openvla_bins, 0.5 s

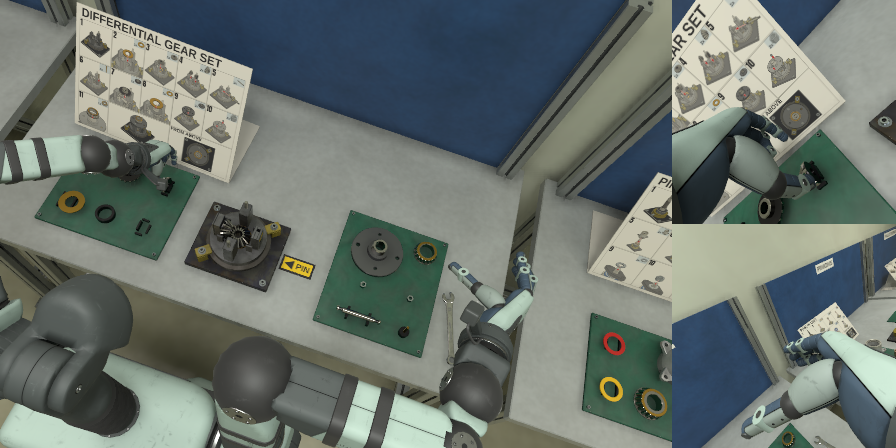R 213 56 742, -21 -69 70, 98 -10 20, 81, tips 13 -10 103, 18 89 104, 3 90 105, -11 90 102. L -379 -117 1195, -2 47 88, -30 84 -46, 32, tips 13 -8 104, 13 -70 105, 5 -36 62, -8 -34 55. Base. Camera 2039, 13 -43 -89

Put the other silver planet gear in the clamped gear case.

128 128 128 128 128 128 255 128 128 128 128 128 128 128 128 128 128 128 128 110 129 156 125 136 124 104 128 128 128 128 128 128 128 128 128 128 128 128 128 128 128
